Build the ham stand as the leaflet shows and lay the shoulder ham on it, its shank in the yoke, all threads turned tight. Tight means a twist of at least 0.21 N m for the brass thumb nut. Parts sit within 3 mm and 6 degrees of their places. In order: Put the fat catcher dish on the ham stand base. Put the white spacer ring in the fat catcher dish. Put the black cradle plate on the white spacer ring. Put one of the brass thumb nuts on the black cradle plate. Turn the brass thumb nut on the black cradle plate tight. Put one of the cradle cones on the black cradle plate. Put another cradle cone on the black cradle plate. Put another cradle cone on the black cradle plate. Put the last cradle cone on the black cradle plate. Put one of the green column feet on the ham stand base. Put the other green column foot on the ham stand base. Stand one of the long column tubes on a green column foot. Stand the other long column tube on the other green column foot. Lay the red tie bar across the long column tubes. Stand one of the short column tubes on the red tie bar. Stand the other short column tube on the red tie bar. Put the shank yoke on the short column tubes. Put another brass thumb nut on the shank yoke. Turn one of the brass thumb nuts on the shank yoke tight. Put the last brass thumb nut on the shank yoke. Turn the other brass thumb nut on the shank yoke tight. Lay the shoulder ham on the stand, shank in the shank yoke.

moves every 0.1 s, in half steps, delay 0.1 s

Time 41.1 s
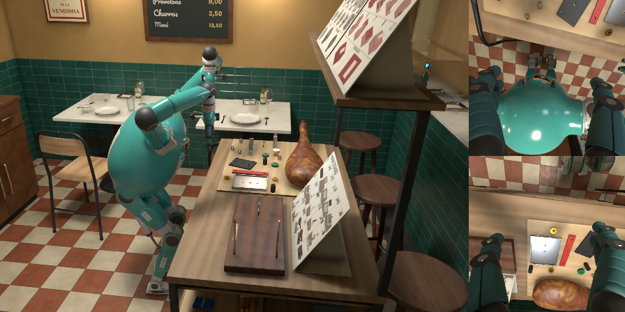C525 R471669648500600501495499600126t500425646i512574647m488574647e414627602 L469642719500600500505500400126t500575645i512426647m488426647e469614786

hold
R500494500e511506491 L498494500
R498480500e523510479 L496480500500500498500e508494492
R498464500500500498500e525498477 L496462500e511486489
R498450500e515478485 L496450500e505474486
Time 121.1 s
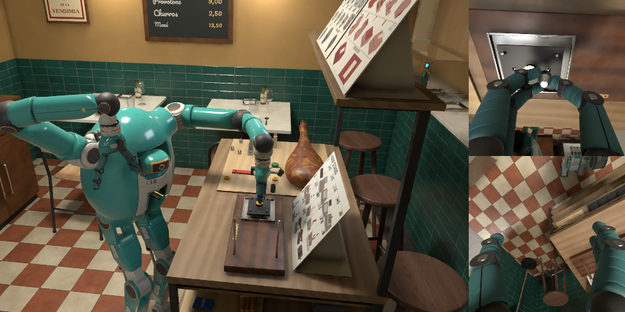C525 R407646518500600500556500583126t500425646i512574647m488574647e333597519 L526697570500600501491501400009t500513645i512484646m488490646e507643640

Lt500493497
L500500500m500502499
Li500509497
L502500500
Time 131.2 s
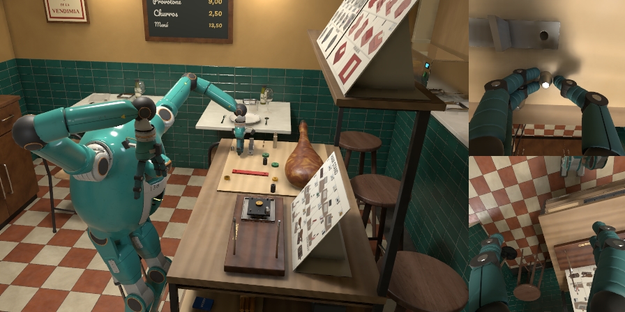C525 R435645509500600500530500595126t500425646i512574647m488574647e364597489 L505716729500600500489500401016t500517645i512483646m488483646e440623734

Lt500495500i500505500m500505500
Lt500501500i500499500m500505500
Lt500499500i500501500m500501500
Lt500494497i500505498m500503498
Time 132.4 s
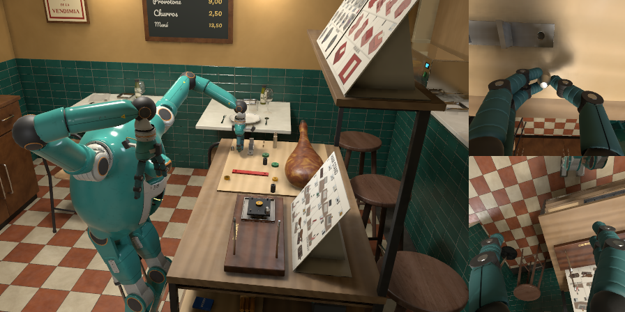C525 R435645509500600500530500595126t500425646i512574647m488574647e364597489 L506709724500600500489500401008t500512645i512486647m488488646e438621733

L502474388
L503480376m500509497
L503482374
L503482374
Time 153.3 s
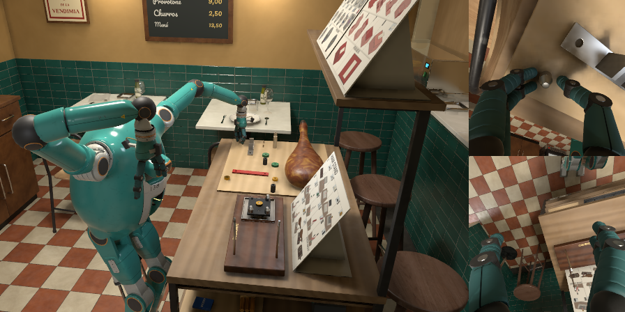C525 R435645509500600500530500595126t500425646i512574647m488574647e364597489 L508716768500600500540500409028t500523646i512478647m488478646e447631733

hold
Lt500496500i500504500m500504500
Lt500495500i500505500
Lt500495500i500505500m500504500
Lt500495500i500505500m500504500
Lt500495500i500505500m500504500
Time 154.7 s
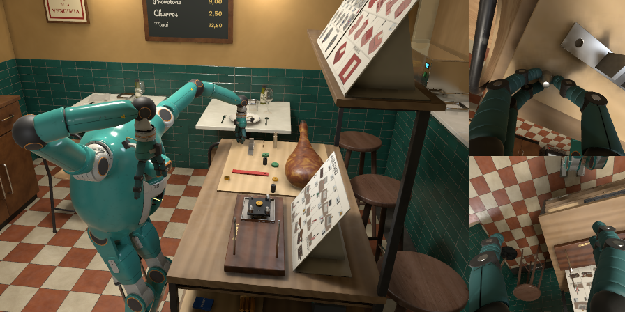C525 R435645509500600500530500595126t500425646i512574647m488574647e364597489 L507716768500600500540500409012t500517645i512485646m488490647e447631733

Lt500498500i500501500m500502499
Lt500493498i500504499m500504498
Lt500489495i500508497m500507496
L500498500t500488495i500509497m500508496
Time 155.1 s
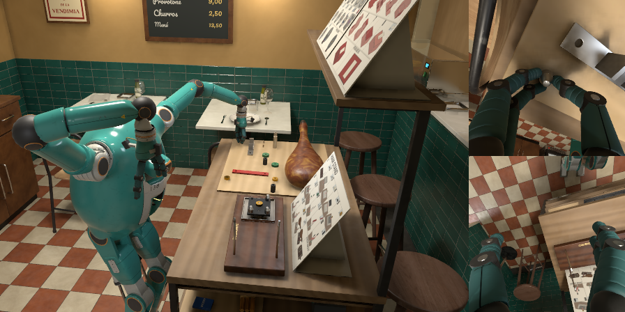C525 R435645509500600500530500595126t500425646i512574647m488574647e364597489 L508716768500600500540500409008t500514645i512485646m488494646e447631733

L500482500i500511496m500508496
L500462496m500506498
L500452470i500512496m500505498
L502452436
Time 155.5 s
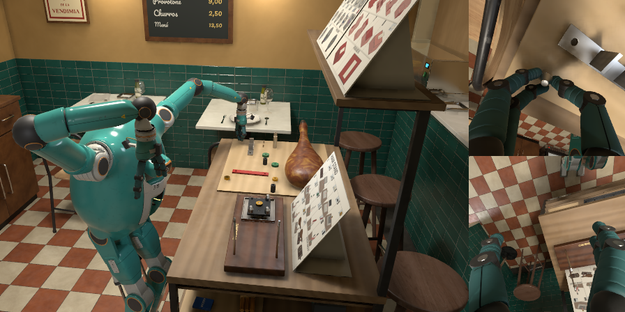C525 R435645509500600500530500595126t500425646i512574647m488574647e364597489 L508709765500600500540500409005t500513644i512485646m488496645e445628734

L503456404
L502464384
L501476374e478486503
L503484372
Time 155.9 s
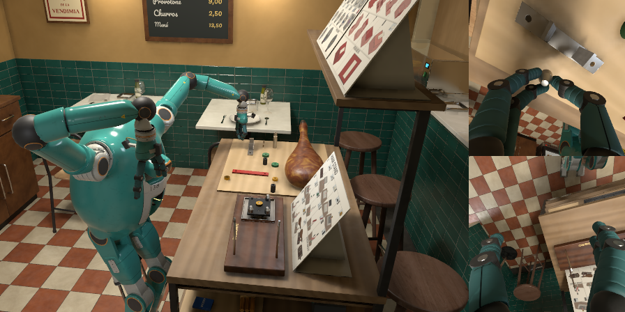C525 R435645509500600500530500595126t500425646i512574647m488574647e364597489 L508702742500600501540501409005t500513644i512485646m488496645e438621734

L505490370
L501492370
L501494370498498502500i500512495m500503499
L501492372
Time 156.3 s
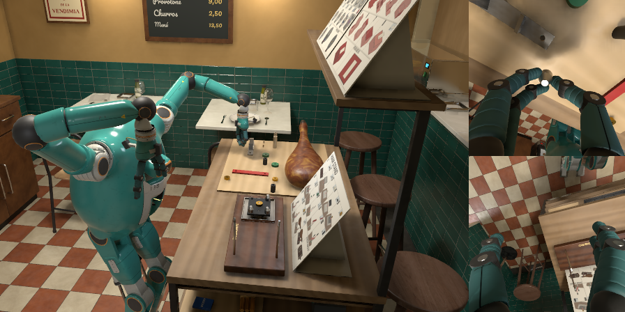C525 R435645509500600500530500595126t500425646i512574647m488574647e364597489 L509700714500600501541501409006t500513644i512485646m488496645e440622733

L503494370
L503494372
L503492372
L501492370
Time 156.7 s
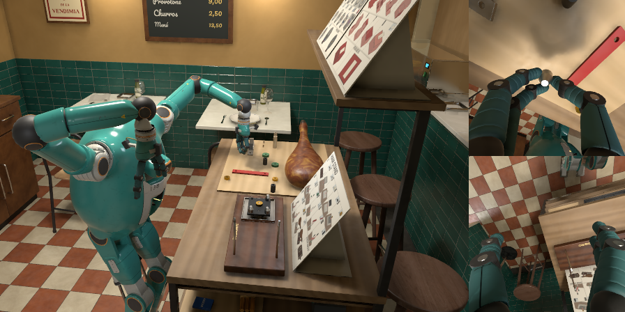C525 R435645509500600500530500595126t500425646i512574647m488574647e364597489 L510699686500600501541501409006t500513644i512485646m488496645e452627730

L501494370e578526458
L501496372e581520446
L501494370
L501496372
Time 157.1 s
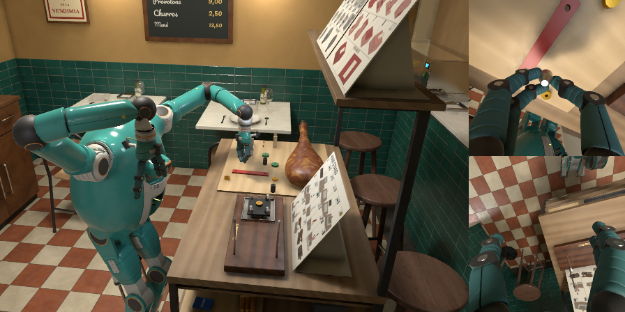C525 R435645509500600500530500595126t500425646i512574647m488574647e364597489 L510697658500600500541500409006t500513644i512485646m488496645e469633719

L503498372
L503496372
L501496372
L499496370i500513494m500503499
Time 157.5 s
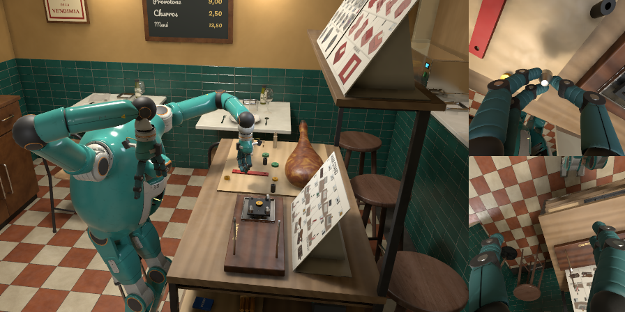C525 R435645509500600500530500595126t500425646i512574647m488574647e364597489 L511697631500600500541500409006t500513644i512485646m488496645e486638700

L501498370
L501498372e539504382
L501498378500498500500t500492498i500511496m500501500
L500500386t500491496i500512495m500502499
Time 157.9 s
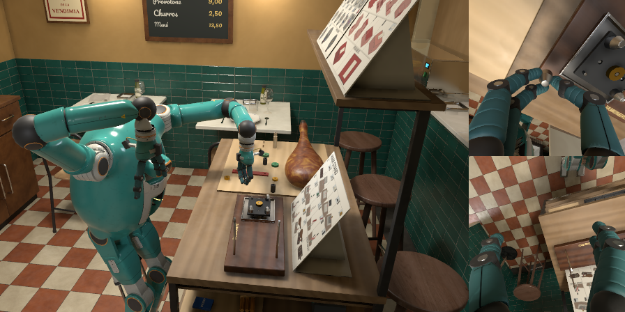C525 R435645509500600500530500595126t500425646i512574647m488574647e364597489 L512696603500600500542500409006t500514644i512485646m488496645e494639674

L501514414t500490496i500513495m500503499
L501520444t500489496
L501514474t500492497i500512496m500502500
Lt500493498i500511496m500500501
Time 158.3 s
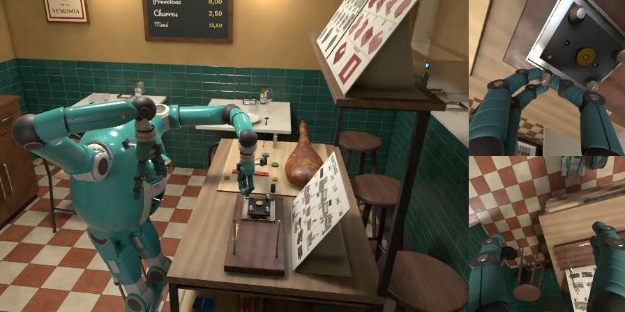C525 R435646509500600500530500595126t500425646i512574647m488574647e364597489 L512699589500600500542501409006t500514645i512485646m488496646e496642661

L500500500
Lm500501499
L502502502
L512504507502500500500
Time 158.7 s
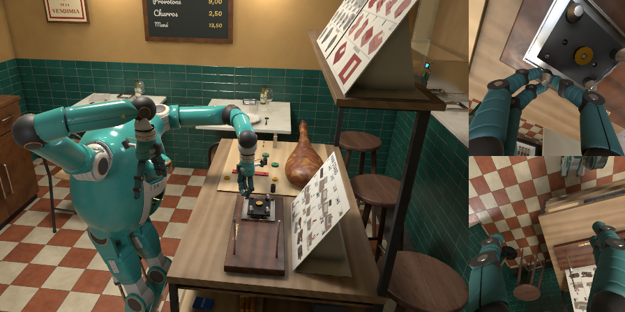C525 R435645509500600500530500595126t500425646i512574647m488574647e364597489 L513700589500600500542500409006t500514645i512485646m488496646e496642661

L524508509504500502500
L527508512
L524508509502500502500
L514508507502500502500
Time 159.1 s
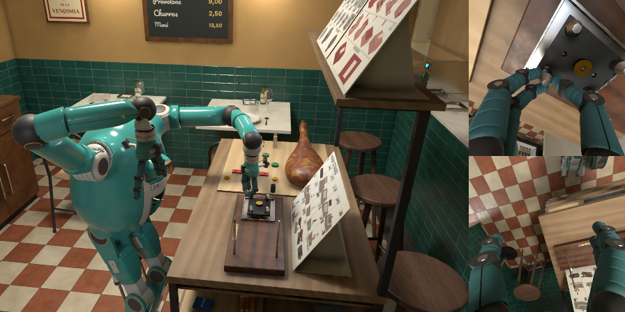C525 R435645509500600500530500595126t500425646i512574647m488574647e364597489 L518701592498600502542502409006t500514645i512485646m488496646e496643661

L504510502
L500512500
L500514498
L500518500
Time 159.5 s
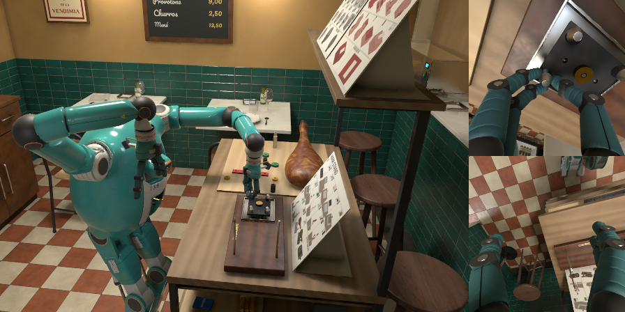C525 R435645509500600500530500595126t500425646i512574647m488574647e364597489 L518704592498600503542503409006t500514645i512485646m488496646e496644660

L500516500
L500510500
Lt500493497m500501500
Lt500492496i500513495m500502499
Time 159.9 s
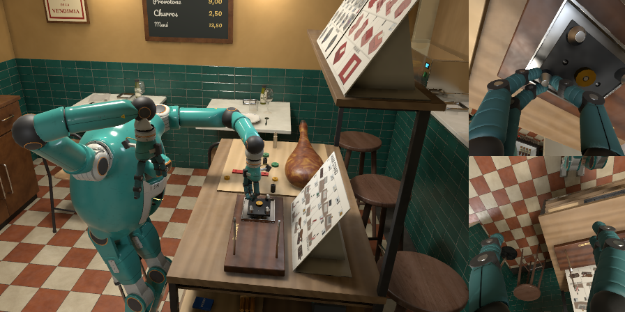C525 R435645509500600500530500595126t500425646i512574647m488574647e364597489 L518705592498600502542503409006t500513645i512485646m488495646e496645660

Lt500490496i500514494m500503499
Lt500492497i500511496
Lt500497499i500504499m500501500
Lt500501500i500499500m500499500
Lt500503500i500498500m500497500
Lt500504500i500497500m500496500
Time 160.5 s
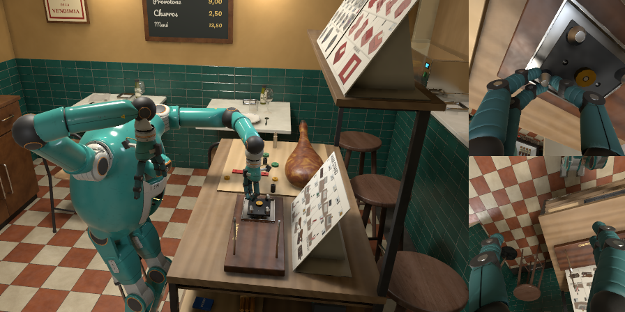C525 R435646509500600500530500595126t500425646i512574647m488574647e364597489 L518706592498600502542503409007t500514644i512483646m488495646e496645660

Lt500505501i500496500m500495500
Lt500512501i500491500m500482500
Lt500514502i500493500m500485501
L500504500t500514502i500497500
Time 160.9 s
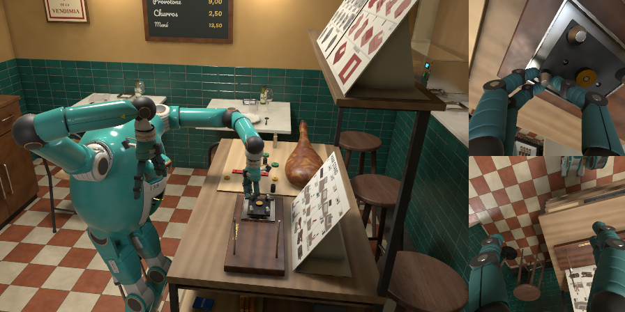C525 R435645509500600500530500595126t500425646i512574647m488574647e364597489 L518706592498600502542503409021t500519644i512477646m488485646e496645660

Lt500512502i500501500
L500500500
L502480500t500508502
L504454504
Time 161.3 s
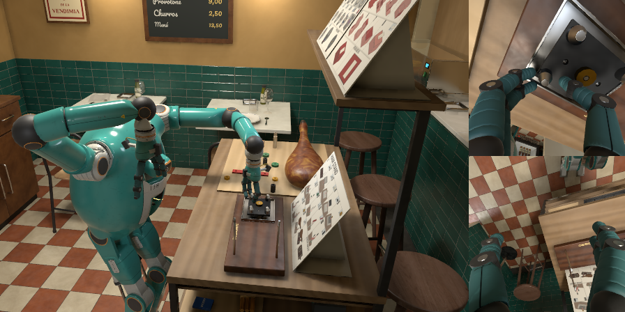C525 R435646509500600500530500595126t500425646i512574647m488574647e364597489 L518705592498600502542503409036t500530646i512477646m488478647e496644660

L510434529500502500500t500496500
L519434557500506500500t500492499
L531460590500508500500
L538490612500508500500
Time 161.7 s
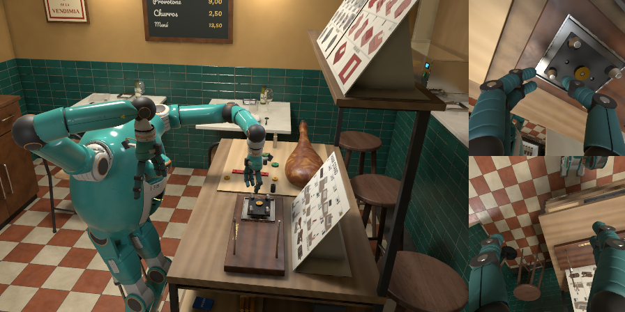C525 R435645509500600500530500595126t500425646i512574647m488574647e364597489 L521692600499600502540503408033t500527646i512477646m488477647e495638670

L541508620498510500500t500498500
L541510620498510500500
L541512620500510500500
L541512620500510500500
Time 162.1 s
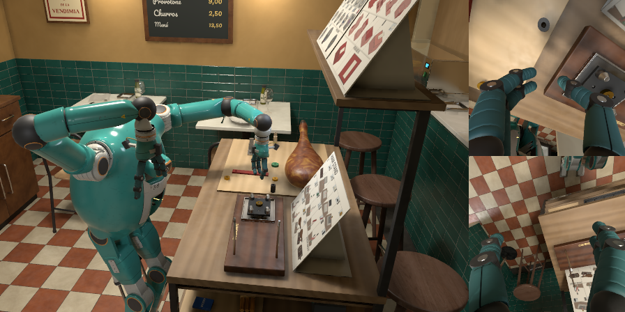C525 R435645509500600500530500595126t500425646i512574647m488574647e364597489 L529693626499600501533502406030t500524646i512477646m488477647e490639690

L541512620500508500500
L539512620500508498500e469494562
L539516620498510498500e469496556
L541518620498510498500e471500547
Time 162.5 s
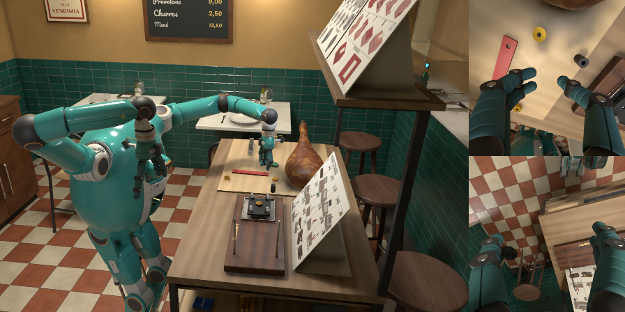C525 R435646509500600500530500595126t500425646i512574647m488574647e364597489 L538696652499600501527501404030t500524646i512477646m488477647e484639703

L542518618500510500500
L540522618500510500500
L538526612500508498500
L534524606500508498500
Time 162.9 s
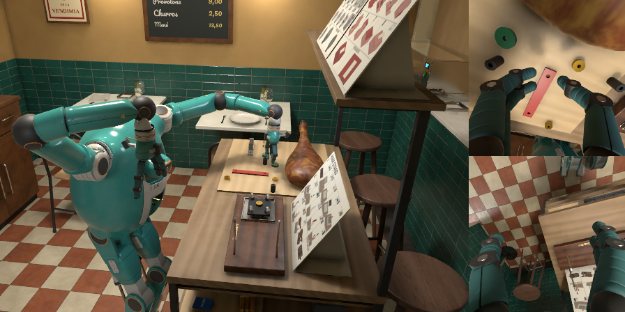C525 R435645509500600500530500595126t500425646i512574647m488574647e364597489 L546700678499600500520500402030t500524646i512477646m488477647e479640709

L528522582500506498500
L519520555500504498500
L509512527
hold
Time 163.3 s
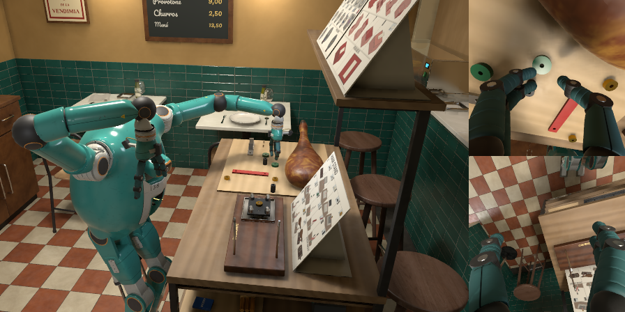C525 R435645509500600500530500595126t500425646i512574647m488574647e364597489 L551705694500600500516500401030t500524646i512477646m488477647e479643710

hold
hold
L502516498t500508500i500492500m500492500
L504534498
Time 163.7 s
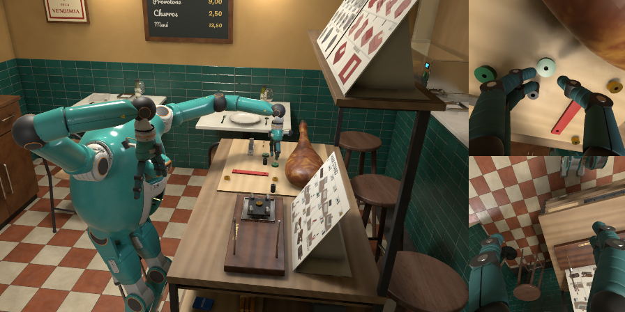C525 R435645509500600500530500595126t500425646i512574647m488574647e364597489 L551705694500600500516500401030t500524646i512477646m488477647e479643710

L502544500m500493500
L500544500
L500536498
L500524500
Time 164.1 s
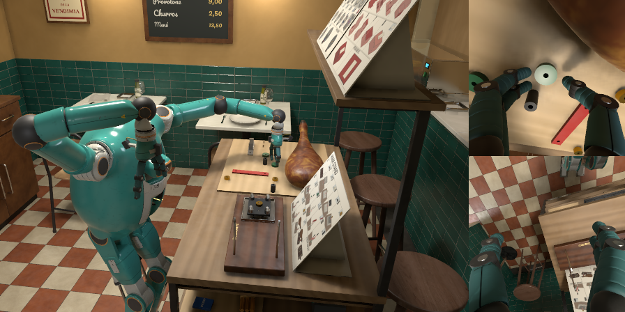C525 R435645509500600500530500595126t500425646i512574647m488574647e364597489 L552714694500600500516500401045t500532646i512469646m488469647e480647709

L502510500
L500504500
hold
hold
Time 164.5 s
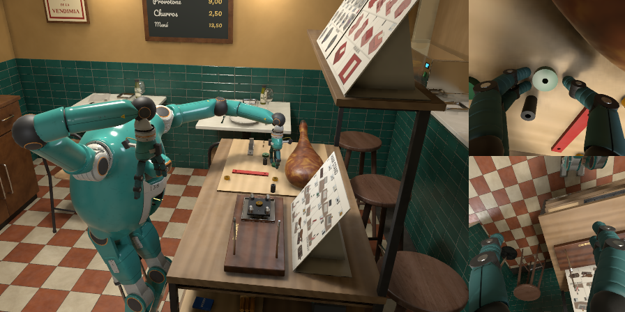C525 R435645509500600500530500595126t500425646i512574647m488574647e364597489 L552716694500600500516500401046t500532646i512469646m488469647e480647709

Lt500495500i500505500m500505500
hold
Lt500495500i500505500m500505500
Lt500495500i500505500m500505500
Lt500495500i500505500m500505500
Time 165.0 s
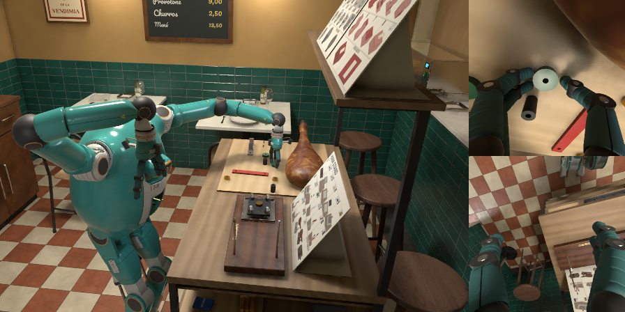C525 R435645509500600500530500595126t500425646i512574647m488574647e364597489 L552716694500600500516500401036t500527646i512474646m488473647e480647709

Lt500495500i500505500m500505500
Lt500499500i500499500m500505500
Lt500498500i500501500m500501500
Lt500495498i500504499m500503499
Lt500491497i500507498m500505498
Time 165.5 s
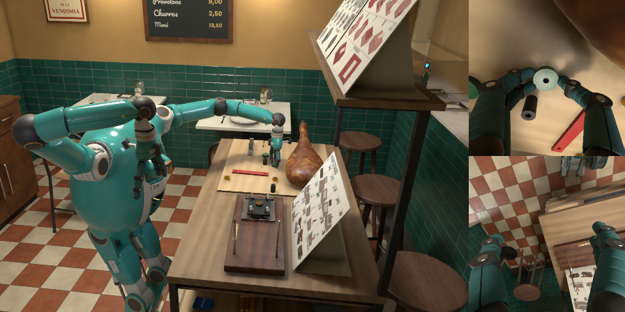C525 R435645509500600500530500595126t500425646i512574647m488574647e364597489 L552716694500600500516500401031t500524646i512476647m488477647e480647709

Lt500490497i500508498m500507498
hold
L500492500
L500476500i500508498
L500452492500496500500
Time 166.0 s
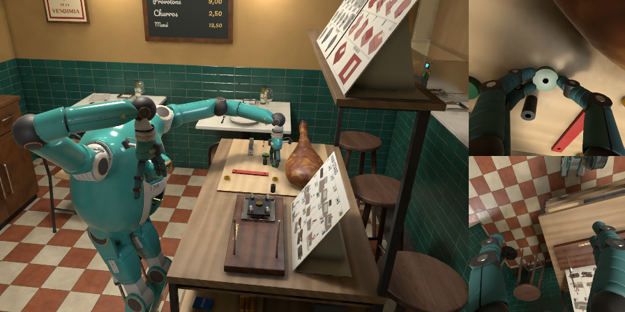C525 R435645509500600500530500595126t500425646i512574647m488574647e364597489 L552715694500600500516500401029t500523645i512476647m488477646e480647709

L501434476500486500500
L500422456500472500500
L500414436500458502500
L498410422500448502500
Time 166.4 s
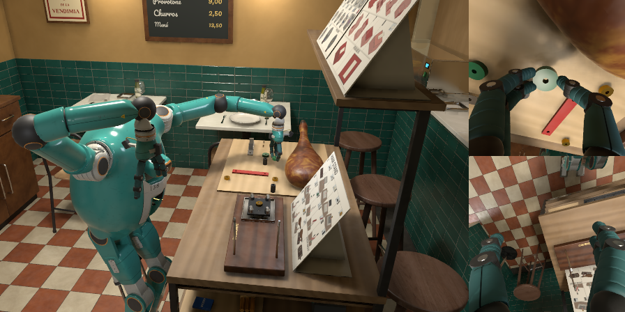C525 R435645509500600500530500595126t500425646i512574647m488574647e364597489 L552701687500600500530500405029t500523645i512476647m488477646e481640707

L498412418500446500500
L498418418502446500500
L496426420502446502500
L498438430500454502500
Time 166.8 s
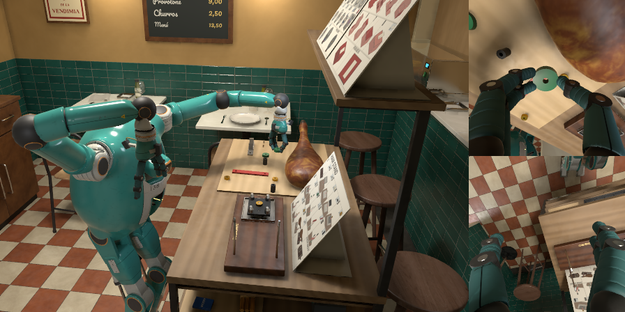C525 R435645509500600500530500595126t500425646i512574647m488574647e364597489 L552682670500600501565500424029t500523645i512476647m488477646e486634698

L499456448500466500500
L500474468500478500500
L499488488
L500498498
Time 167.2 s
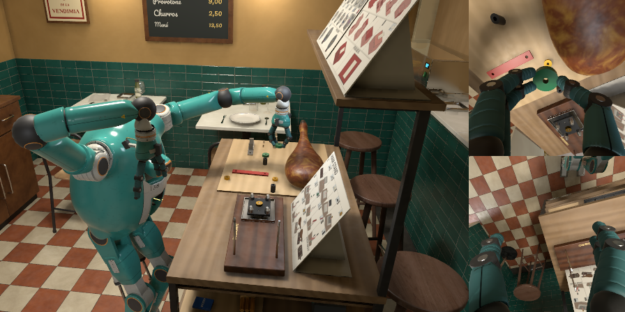C525 R435645509500600500530500595126t500425646i512574647m488574647e364597489 L552674660500600501580500441029t500523645i512476647m488477646e488631693

hold
hold
B501498496
B503492486
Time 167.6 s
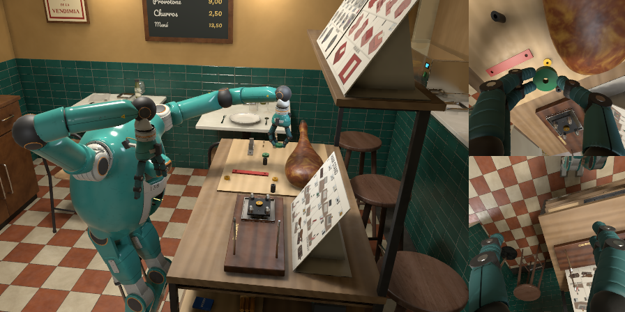C525 R435645509500600500530500595126t500425646i512574647m488574647e363597489 L552674659500600500580500440029t500523645i512476647m488477646e488631693

B505484472
B507476459
B508471451
B509470449
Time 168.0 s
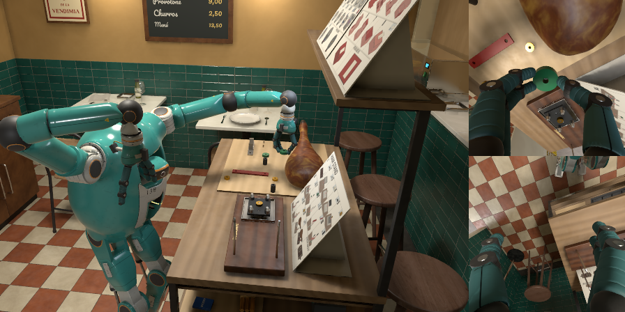C525 R423645494500600500540500591126t500425646i512574647m488574647e350597483 L556674631500600500573500432029t500523645i512476647m488477646e496631672

B509471451
B507476458
B505482469
B503491483
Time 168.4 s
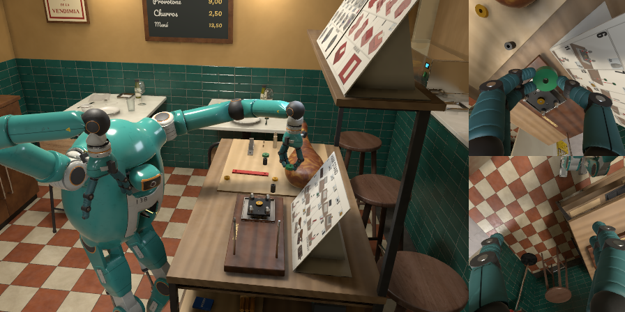C525 R408646479500600501552499586126t500425646i512574647m488574647e334597477 L557674598500600501564501423029t500523645i512476647m488477646e503631646

B502495490
B505492483
B511483467
L499498490500500500500 B515475452
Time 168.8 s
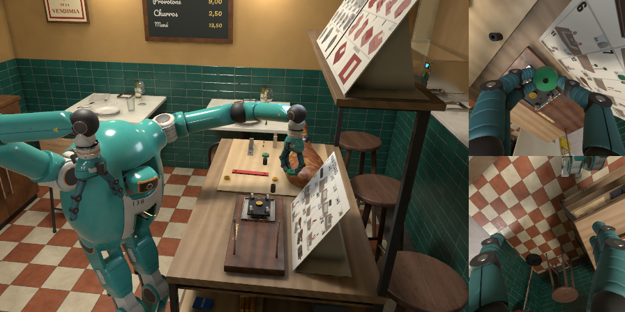C525 R402645476500600500557500582126t500425646i512574647m488574647e327597476 L558674585500600500559500419029t500523645i512476647m488477646e506631635

B517470444
B517470444
B516474449
B512480461
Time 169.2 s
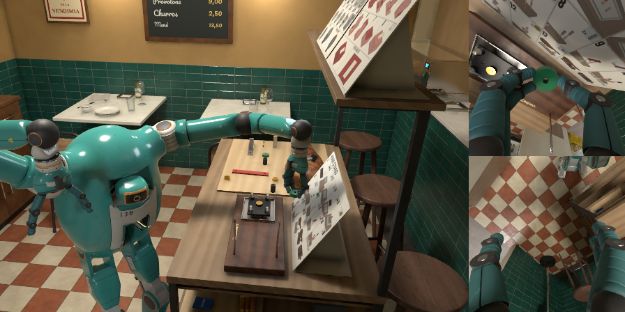C525 R382646458500600501569499572126t500425646i512574647m488574647e309597472 L554674541500600500545500411029t500523645i512476647m488477646e512631600

B507489477
hold
hold
hold
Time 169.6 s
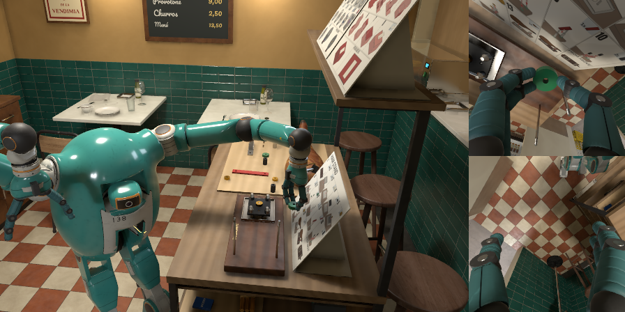C525 R377645455500600500572499569126t500425646i512574647m488574647e305597472 L552674531500600500542500409029t500523645i512476647m488477646e512631591

hold
hold
hold
hold
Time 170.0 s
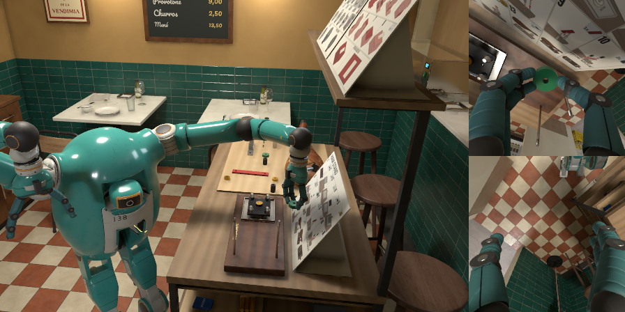C525 R377646455500600500572500569126t500425646i512574647m488574647e305597472 L552674531500600500542500409029t500523645i512476647m488477646e512631592

hold
L487490479500484500500
L474478455500466500500
L458466430500448500500
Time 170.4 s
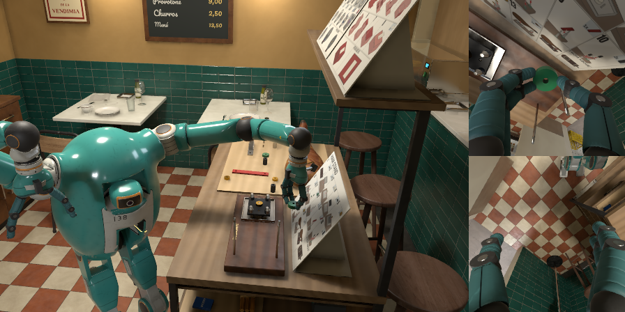C525 R377645456500600500572500569126t500425646i512574647m488574647e305597472 L550672527500600500552500415029t500523645i512476647m488477646e512630588

L449464415502434500500
L445480407500430500500
L449500411500432500500
L460516434500446500500
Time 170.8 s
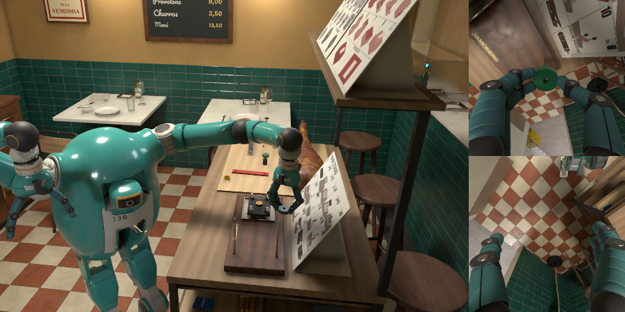C525 R377646455500600500572500569126t500425646i512574647m488574647e305597472 L539668508500600500586500450029t500523645i512476647m488477646e507628572

L472522454500464500500
L487518479500482500500
L496506494
hold
